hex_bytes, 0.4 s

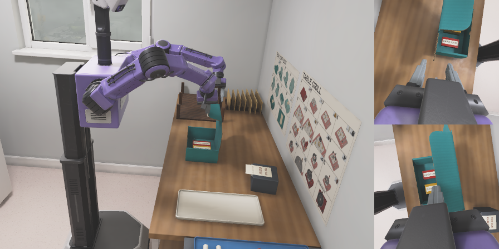R 135 578 1377, 12 88 47, 99 -12 -4, 0. L 205 612 1621, 0 84 -54, -100 2 4, 50. Base. Camera 835, 3 43 90, 100 -6 0

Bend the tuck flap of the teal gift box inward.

7A27FA8AC800800800FFF800800800800800800783800800800
